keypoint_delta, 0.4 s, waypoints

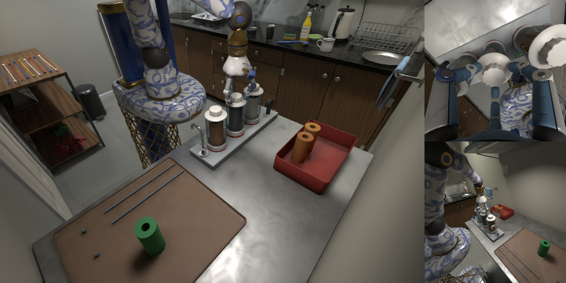R 70 381 667, 0 100 0, -99 0 11, 55, tips 0 -35 147, 30 18 146, -31 18 146. Base. Camera 582, -3 67 74, 100 4 0

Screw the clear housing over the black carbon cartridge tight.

R500500500477500501522500499t500513500i490494500m510494500 B500500500
